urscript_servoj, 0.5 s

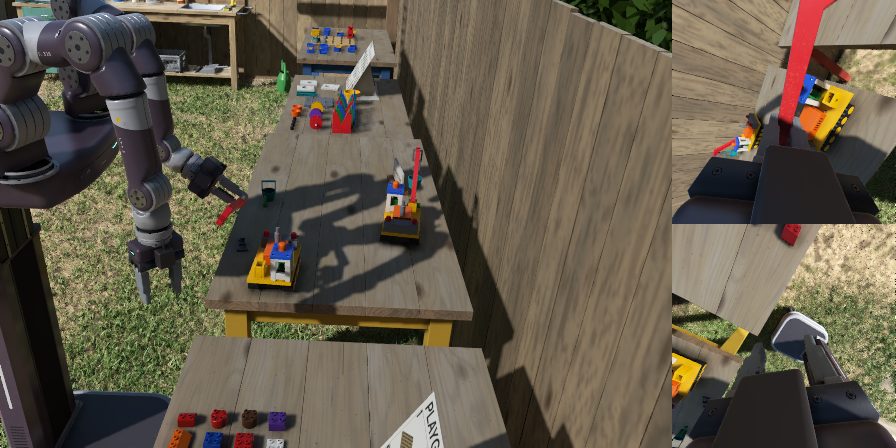R joints 20 24 46 101 2 9 27, 343 -290 982, 0 1 -100, -75 -67 0, 56. L joints -25 1 95 77 13 -53 -75, 454 50 1033, 84 -20 -50, -53 -17 -83, 17. Torso joints 878. Base. Camera 680 -1305 1677, 1 89 -46, 100 1 4
servoj([0.3459, 0.4178, 0.8055, 1.7679, 0.0318, 0.1543, 0.4656]) # right
rq_move(103) # right
servoj([-0.4325, 0.0155, 1.6568, 1.3435, 0.2204, -0.9264, -1.3098]) # left
rq_move(209) # left
set_torso([0.878])
set_base([0.000, 0.000, 0.0000])

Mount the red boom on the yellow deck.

servoj([0.3461, 0.4110, 0.8048, 1.7737, 0.0336, 0.1560, 0.4637]) # right
rq_move(104) # right
servoj([-0.6469, 0.8224, 1.4259, 0.9044, 0.5321, -1.4786, -0.8472]) # left
rq_move(255) # left
set_torso([0.877])
set_base([0.000, 0.000, 0.0001])
